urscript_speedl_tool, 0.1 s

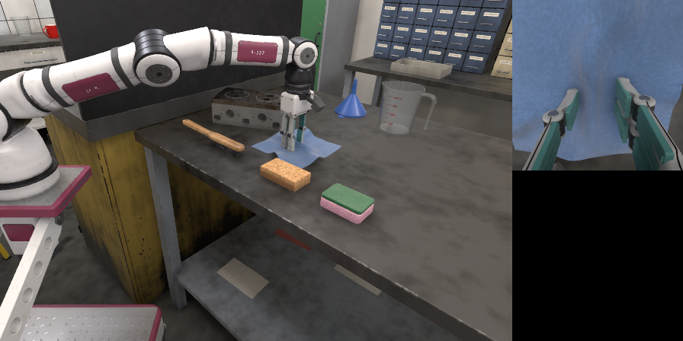R 115 401 857, 0 100 1, -74 1 -68, 39. Camera 1281, 1 50 86, 100 -1 0

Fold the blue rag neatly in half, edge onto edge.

speedl(in_tool([0.000, 0.000, 0.000, 0.00, 0.00, 0.00]), a=5)
rq_move(173)
